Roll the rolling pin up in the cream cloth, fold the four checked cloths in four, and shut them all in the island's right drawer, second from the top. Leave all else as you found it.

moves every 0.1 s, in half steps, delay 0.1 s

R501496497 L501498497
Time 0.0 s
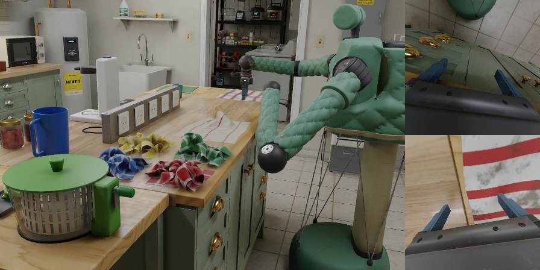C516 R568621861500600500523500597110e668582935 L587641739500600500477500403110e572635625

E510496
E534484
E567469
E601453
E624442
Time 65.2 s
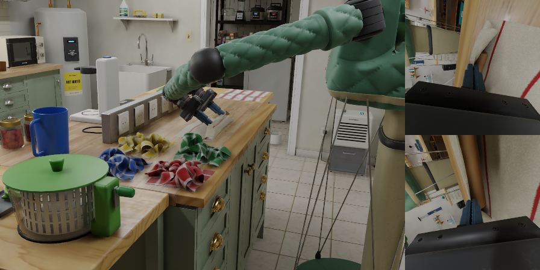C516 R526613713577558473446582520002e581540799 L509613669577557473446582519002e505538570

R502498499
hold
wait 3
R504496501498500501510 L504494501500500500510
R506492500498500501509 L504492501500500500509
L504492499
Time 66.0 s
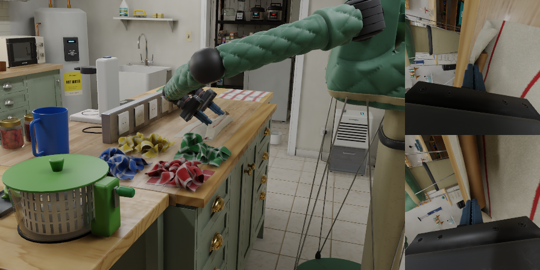C516 R526613713577557472446582519012e581540799 L510613669577557473446582519002e505538570

R504492499500500500504 L504492499500500500512
hold
hold
hold
hold
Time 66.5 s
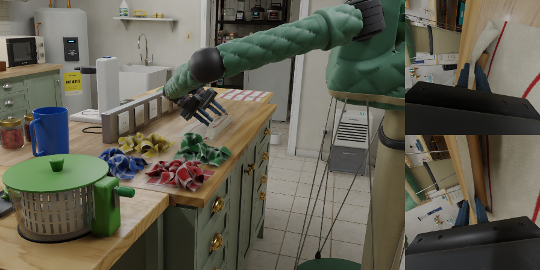C516 R526612713577557472446582519016e581540800 L510612669577557473446582519016e505537570

R499496503 L501498502
R495498504500500500504 L497498503500500500504
R491498503 L491498503
R487500505 L487498505500500500506e495502529
R485500505 L485500505e494500532
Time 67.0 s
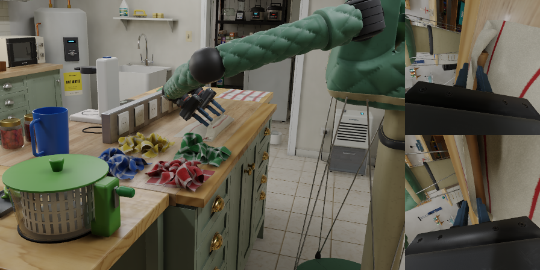C516 R525612713577557472446582519020e580540799 L509612669578557473446582519020e505538570

R483498506501500502509e478496478 L484498508501500504507
R483494506505498513500 L482494508505500513500
R481490507509498525506 L481490507508500523506
R481484507510500528500 L480484505510500528500
R481478507510502528500 L481478507510500528500
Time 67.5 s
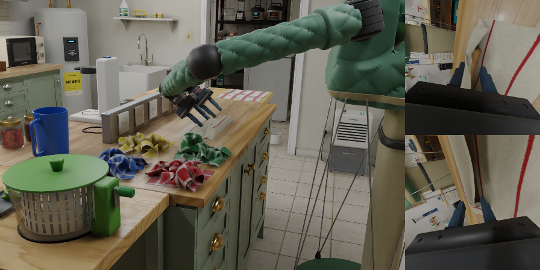C516 R519612715572564475439577521035e579536799 L503612671573564475440577522035e504534571

R489484506507500519500 L487484507507500519500
hold
hold
hold
hold
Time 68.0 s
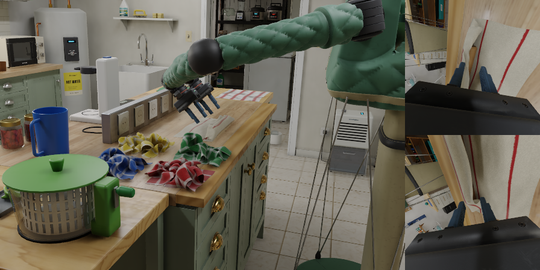C516 R517609716563575478430567524035e580532801 L500609672563574478430567525035e504531569

hold
L506494498
R506494498 L506494500
hold
R502498499
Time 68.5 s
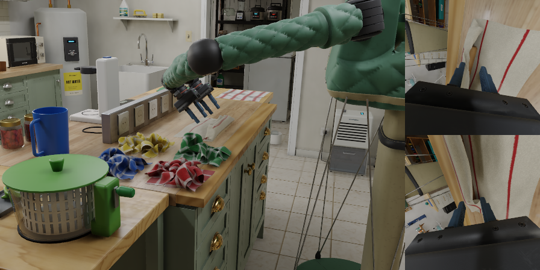C516 R517609716563574478430567524035e580532801 L501609672563574478430567525035e504530568

L502498499
R502498499
R514492497502500506505 L513492493501500508505
R532484493507500519500 L528484482505500520500
R543478489510500528509e523474530 L540478475509500526509e505476454
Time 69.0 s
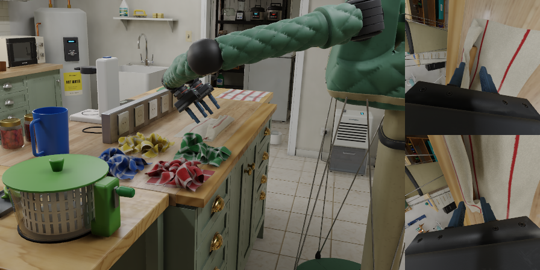C516 R517609716562575478429566525035e580532802 L501609672562575478429566525035e504530567

R547478488511500530500e526472531 L546478473512500530500e507474449
R545484489511500530504e524480527 L543482477511500530504
R540490488510500528500e523486524 L538492480510500528500
R540498488510500528505e520486521 L541498484510500528505
R542502487510500528500 L542502485510500528500
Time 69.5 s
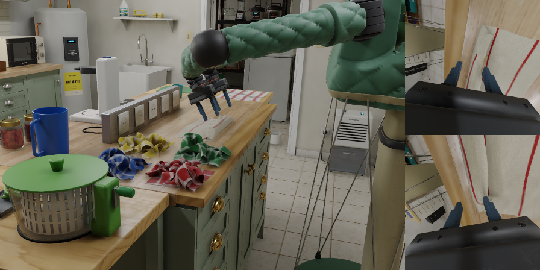C516 R528605712540591486414542530048e589525812 L512605665540591486415542530048e507523552

R544506487510500528505 L543504485510500528505
R545506484510500528500 L545506484510500528500
R542508487510500528504 L540508488510500528504
R533510491509500526500 L533510491510500528500
R523514492508500523500 L523514494508500523500
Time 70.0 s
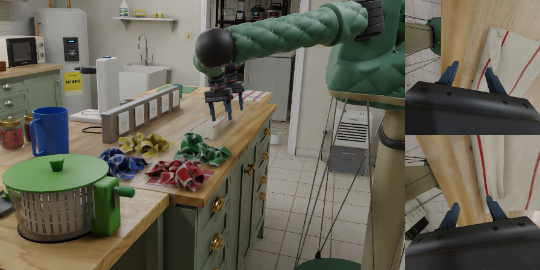C516 R540607709512599496406512533062e595523817 L523607661512599496406513533062e511522541

R517522494505500515500 L515520495505500513500
R510524499503500509504 L511524496503500508504
R506522500502500506500 L508522499503500508500e500512506
R502516499502500506500 L503516501503500508500e498506507
R496508501501500508500 L495508504503500508500
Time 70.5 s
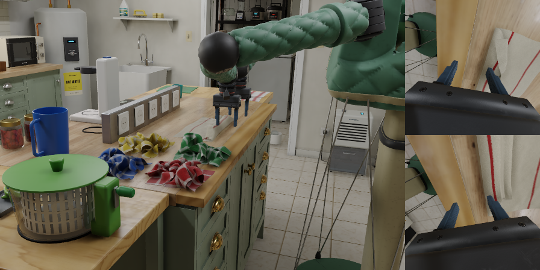C516 R543613708501600500406501533066e596525817 L526613660501600500406501533066e512525540

R487502507503500508500 L487502505503500508500
R480500509503500508500 L479498507503500508500
R474500509503500508503e492496496 L474498509503500508503
R472500510503500508500e492496496 L472500512503500508500
R472500512503500509500e492496494 L472502512503500508500
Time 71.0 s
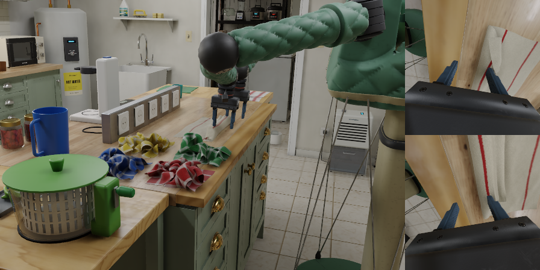C516 R538615709494600502406493533068e595525816 L521614662494600502406493533066e511525540

R472502512504500511500 L472502512503500509500
R475504509504500511500 L475504509504500511500
R481506507504500511500 L481506507505500513500
R487508505504500511497 L487508505504500511497
R493510505503500509500 L495510504503500509500
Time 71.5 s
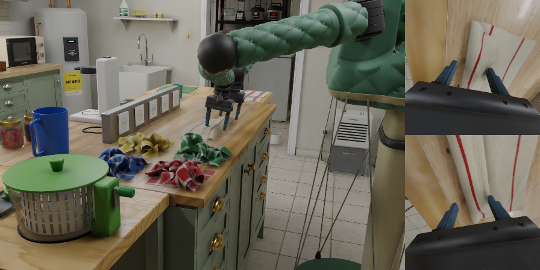C516 R531616712485599506407484533069e595526816 L514616664485599506407484533069e511526541

R499512503503500509500 L499512503503500509500
R501512502503500509500 L501512502503500509500
R500510500503500509496 L501510502503500509496
R500506500503500509500 L501506502503500509500
R500504500504500511493 L500504500504500511493
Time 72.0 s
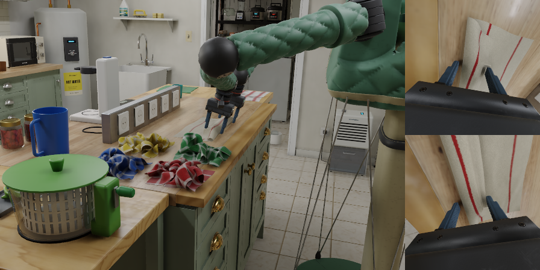C516 R529619712477597508408476532062e595528816 L513619665478597508408476532062e512529541

R501502502505500513500 L500502500505500513500
R501500502505500515493 L500500500505500515493e500506506
R501498502505500515500 L500498500504500518500
R502498499505500513500 L501496502505500513500
L503498501502500506500
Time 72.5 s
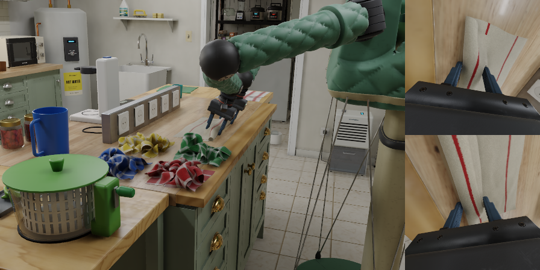C516 R529620712466593512412464531048e596530815 L512620665466593512412463531048e513530540

hold
hold
R503498501500500500495 L502498499500500500493
hold
hold
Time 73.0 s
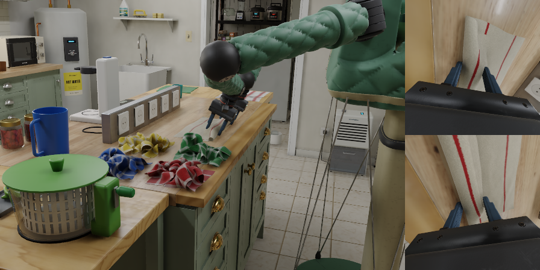C516 R529621712463592513413461530048e596531815 L512620665463592513413461531044e513531540

hold
R502496499500500500492 L503496501500500500494
hold
hold
hold
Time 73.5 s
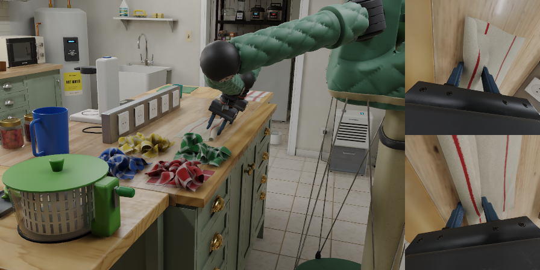C516 R529620712463592513413461531041e596531815 L512620665463592513413461531041e513531540

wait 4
R501494502497500491500 L501494502497500491500
R501492502493500479500e492480501 L501492502493500479500
R498490501488500472500e489476498 L499488503490500472500
R500490500490500472500 L500490500490500472500
R498488501491500474500 L501490502491500474500
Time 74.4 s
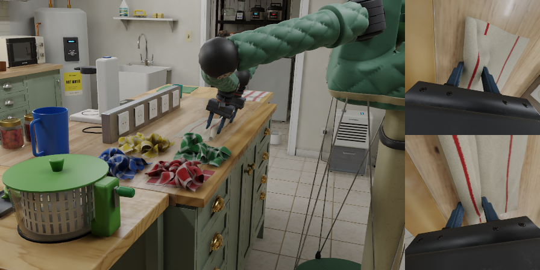C516 R529620713475596509409474532041e595528815 L512620665475596509409474532041e512528541

R500490500491500474500 L501490502491500474500
R501492502489500474500 L501492502490500472500
R501494502488500472500 L501494502490500472500
R501494502490500472500 L501494502490500472500
R500494500491500474500 L500492500491500474500
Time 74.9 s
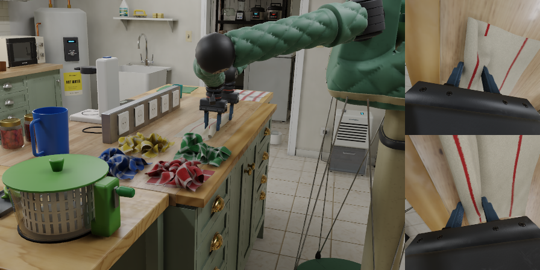C516 R528618713500600500406500533041e593526815 L511618666500600500406500533041e510526545

R498492501491500474500 L500492500491500474500
R498492501490500472500e479506482 L501492502490500472500e487502536
R500494500490500472500 L499494503490500472500
R500494500490500472500 L499494503490500472500
R500496500491500474500 L501494502491500474500
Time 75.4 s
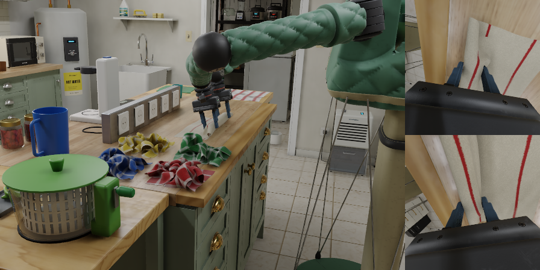C516 R527617713526596491409527532041e589526812 L510617666526596491409527532041e508525550

R500496500491500474500 L501494502491500474500
R500496500489500474500 L500496500491500474500
R498496501491500474500 L501498502491500474500
R498498501491500474500 L501498502491500474500
R500498500491500474500e477522472 L498498501491500474500
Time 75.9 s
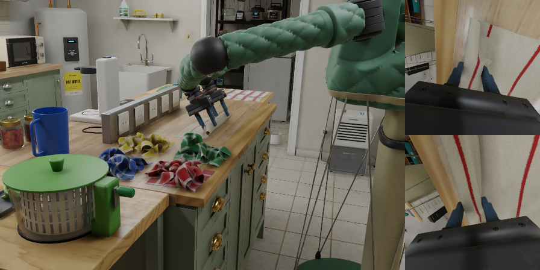C516 R526617714551585483420553528041e585532806 L509617666550585483420553528041e506530558

R500498500491502474500 L499498503491502474500
R499498503491500474500 L501498502491502474500e494522549
R500498500491500474500 L503498501490500472500
R500498500491500475500 L501498502491500475500
R500502500497500491500 L501500502497500491500
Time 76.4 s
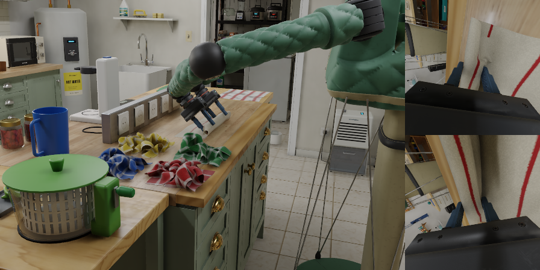C516 R525617714568570476434572523041e582536802 L509617666568570476434572523041e505534565

R498504501502500506500 L499502503502500506500
R498502501505500513500 L499502503505500513500
R498502501505500515500 L499502503505500515500
R498504501506500517500e496490499 L499504503506500517500
R498504501507500519500 L499504503507500519500
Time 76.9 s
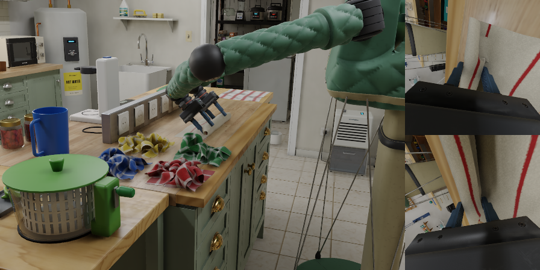C516 R524619714566572477432570524041e582536802 L508619667565572477432569524041e505534564

R498504501507502521500 L498504501507500521500e497490499
R502504499507500521500 L500502500507500521500
R503504501507500521500 L504502501507500521500
R504502501507500519500 L504502501507500519500
R504502499503500514500 L504500501504500511500
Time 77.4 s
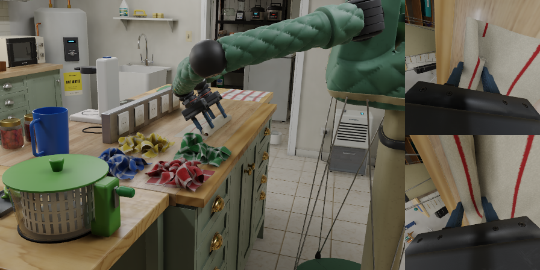C516 R524620714552584482421555528041e584532806 L507620667551584482421554528041e506531560

R502500499
R502500499500500500500
hold
R502498499
hold
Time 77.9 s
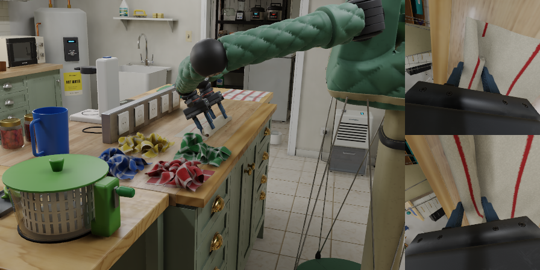C516 R524620714549586483419552528041e585532806 L507620667549586483419552529041e506530559

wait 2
R502500499501500504508 L503498501501500502508
R502500499502500506510 L503498501502500506510
R502498499502500506500 L503498501502500506500
R504502501502500506500 L502498499502500506500
R504500501502500506492 L502500499502500506500
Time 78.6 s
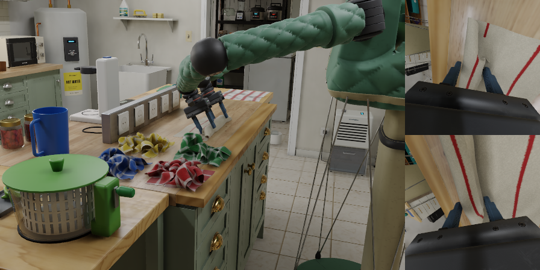C516 R524620714546587484417549529051e585531806 L507620667546588484417548529051e506530558

R504500501502502506497 L504498499502500506500
R503498501503502508500 L504498499503500508497
R503496501504500511505 L502496499503500509505
R502494499504498511500 L503494501504500511500
R504496499504500511500e497496499 L503494501504500511500
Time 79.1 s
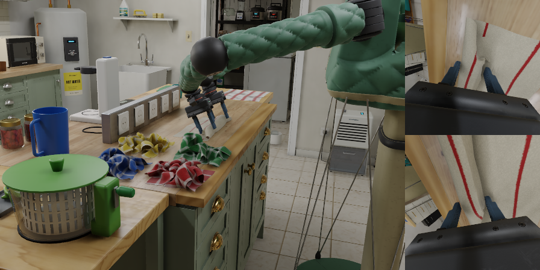C516 R524620714539591487414541530056e586530808 L507620667539591486414542530056e506529556

L502496499
hold
R501498502
hold
hold
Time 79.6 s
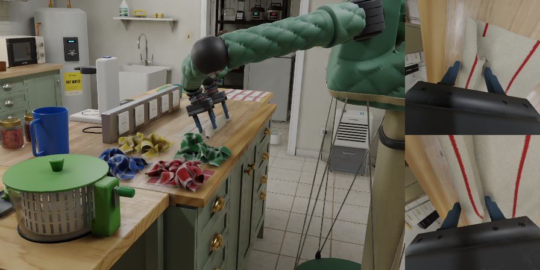C516 R524620714536593488413538531056e587529809 L507620667536593487413538531056e507528555

hold
R500484500499500498506 L498484501500500500506
R496470501499500496512 L496470501499500498512
R494464502 L497464503499500496500e493486515
R499466503499500496507 L499466503498500494507
